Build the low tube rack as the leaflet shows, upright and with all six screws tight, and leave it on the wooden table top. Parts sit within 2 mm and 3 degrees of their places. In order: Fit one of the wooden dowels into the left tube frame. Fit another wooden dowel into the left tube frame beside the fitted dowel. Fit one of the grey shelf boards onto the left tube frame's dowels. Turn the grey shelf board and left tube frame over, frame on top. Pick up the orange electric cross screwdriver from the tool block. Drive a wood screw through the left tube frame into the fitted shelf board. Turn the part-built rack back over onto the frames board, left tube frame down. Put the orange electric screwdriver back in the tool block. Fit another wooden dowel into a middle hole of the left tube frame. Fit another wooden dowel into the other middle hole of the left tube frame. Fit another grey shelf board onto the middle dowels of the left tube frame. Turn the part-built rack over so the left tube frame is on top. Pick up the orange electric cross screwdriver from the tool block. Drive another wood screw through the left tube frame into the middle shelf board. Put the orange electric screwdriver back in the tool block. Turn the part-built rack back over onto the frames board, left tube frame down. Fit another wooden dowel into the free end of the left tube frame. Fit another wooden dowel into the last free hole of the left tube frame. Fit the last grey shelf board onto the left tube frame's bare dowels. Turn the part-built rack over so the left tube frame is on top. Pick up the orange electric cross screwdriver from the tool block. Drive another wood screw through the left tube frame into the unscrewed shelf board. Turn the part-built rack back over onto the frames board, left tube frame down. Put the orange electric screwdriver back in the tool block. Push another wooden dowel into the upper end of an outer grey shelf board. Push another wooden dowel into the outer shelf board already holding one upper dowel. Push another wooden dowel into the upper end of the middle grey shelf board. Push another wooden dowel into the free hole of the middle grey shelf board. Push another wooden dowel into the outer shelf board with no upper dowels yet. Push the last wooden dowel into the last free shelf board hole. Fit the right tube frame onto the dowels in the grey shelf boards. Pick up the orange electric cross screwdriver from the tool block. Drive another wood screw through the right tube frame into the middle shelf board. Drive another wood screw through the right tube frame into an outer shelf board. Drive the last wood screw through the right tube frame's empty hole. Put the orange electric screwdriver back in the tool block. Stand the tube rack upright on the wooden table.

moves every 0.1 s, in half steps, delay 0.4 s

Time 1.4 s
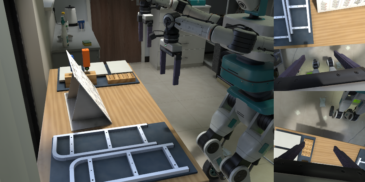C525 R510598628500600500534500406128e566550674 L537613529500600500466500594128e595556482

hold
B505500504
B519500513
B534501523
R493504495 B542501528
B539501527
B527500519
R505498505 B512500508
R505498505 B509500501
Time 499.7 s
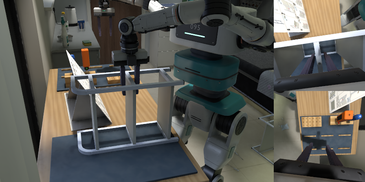C525 R446597671500600500400500491058e518543653 L493612483500600500597500525040e558525451

hold
L500500500500500500460
hold
hold
hold
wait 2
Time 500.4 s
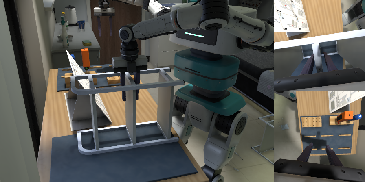C525 R446597671500600500400500491058e518543653 L493617483500600500597500525040e557527451

L500498500
L500494500
L500486500
L500476500
L500466498
L499458496499500504500
L501442482498502510500
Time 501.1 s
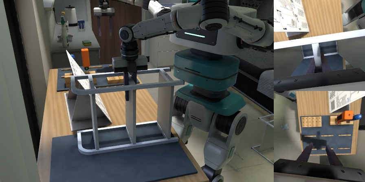C525 R446597671500600500400500491058e518543653 L493617483500600500597500525015e558527451

L505436462497506516500
L510434445496510522500e561454458
L516432438495514528500e576454451
L517428440494518531500e590460446
L517428450495522536500e597470447
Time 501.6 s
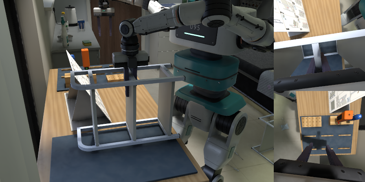C525 R446597671500600500400500491058e518543653 L494610481499600500597501524015e560524449

L516432468499526538500e601480450
L517436487501530537500e596494453
L517442507501532537500
L514450521504532535500
L512458533508532534500
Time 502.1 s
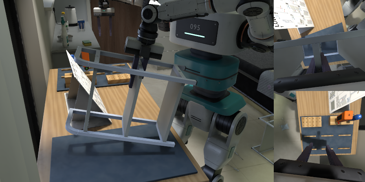C525 R446597670500600500400500491058e518543653 L498595466473596498596527508015e582513435

L508466542510534532500
L507468552512534533500
L505474560514534533500
L504480566516534534500
L503484572518536532500
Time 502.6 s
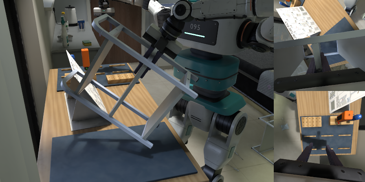C525 R446597670500600500400500491058e518543653 L502583468445582514580557480015e605517423

L502490578521536530500
L499498581523534529500
L496504585525532527500
L496512589528532526500
L494518588528530524500
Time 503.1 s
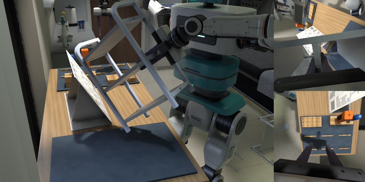C525 R446597670500600500400500491058e518543653 L503580484436562545551578464015e611533416

L492524588529528522500
L490528586527524517500
L490534584528522515500
L491538580526522513500
L492540578526520511500
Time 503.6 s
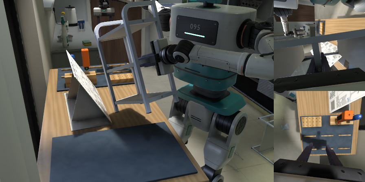C525 R446597671500600500400500491058e518543653 L502586508448538576522593469015e601562415

L490540573525516509500
L491540568525514507500
L494530556521510506500
L495518540515506505500
L498504522512502502500
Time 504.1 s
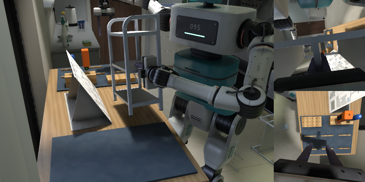C525 R446597671500600500400500491058e518543653 L499600530466516593505599485015e587593430

hold
hold
hold
hold
hold
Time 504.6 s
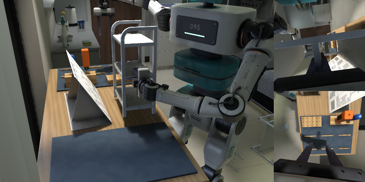C525 R446597671500600500400500491058e518543653 L497610543474505597501600495015e582605445

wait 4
L502494500
L502498500
L502504500
L502506502
L502508502
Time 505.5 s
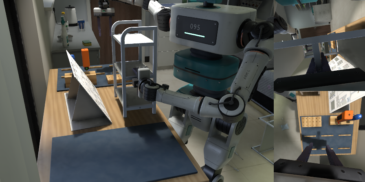C525 R446597671500600500400500491058e518543653 L497610543474505597501600495015e582605444

L502506502
L502506500510500502500
L502506500
L500506500
L500508500
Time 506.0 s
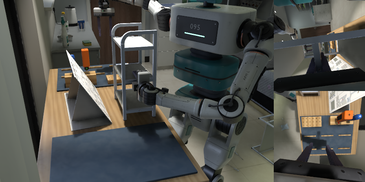C525 R446597671500600500400500491058e518543653 L497614543475504597501600496015e582607446

L500510502
L502512502
L500510502
L500510500
hold
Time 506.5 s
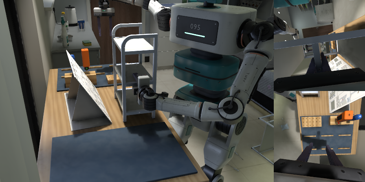C525 R446597670500600500400500491058e518543653 L497616543475499597500600501015e583610449

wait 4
L500496500502500500500
hold
hold
hold
L500494500
hold
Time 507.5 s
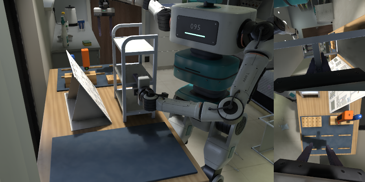C525 R446597671500600500400500491058e518543653 L497617543475500597500600500015e583610450

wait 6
L500500500500500500535
hold
hold
hold
hold
hold
L502504498
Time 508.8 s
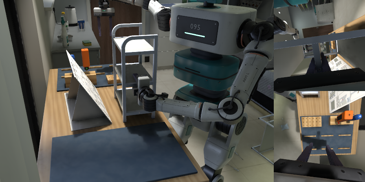C525 R446597671500600500400500491058e518543653 L497617543475499597500600501015e583611450

L503506493498500500500
L505508483
L509504465
L514496450
L516494434
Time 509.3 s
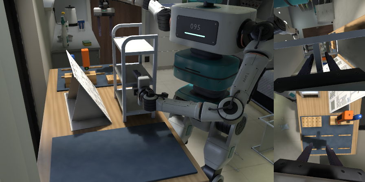C525 R446597671500600500400500491058e518543653 L497617543475499597500600501050e583611450

L521498422
L522500417
L522500417
L522500417
L521500419
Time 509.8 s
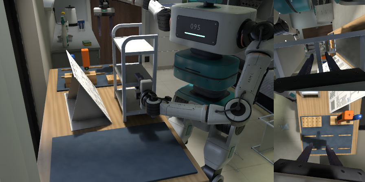C525 R446597671500600500400500491058e518543653 L500617532475500597500600500050e588609444

L516500434
L511500453
L507500475
hold
L500500500
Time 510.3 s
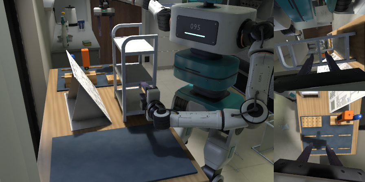C525 R446597671500600500400500491058e518543653 L506617509474500597500600500050e597606436

hold
hold
hold
hold
hold
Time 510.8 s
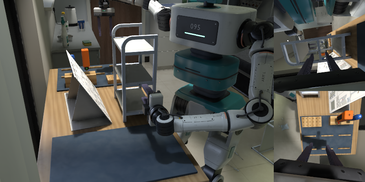C525 R446597671500600500400500491058e518543653 L508617502475500597500600500050e599604434

hold
hold
hold
hold
hold
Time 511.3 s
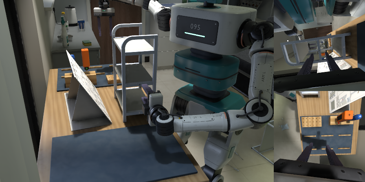C525 R446597671500600500400500491058e518543653 L508617502475500597500600500050e599604434

done
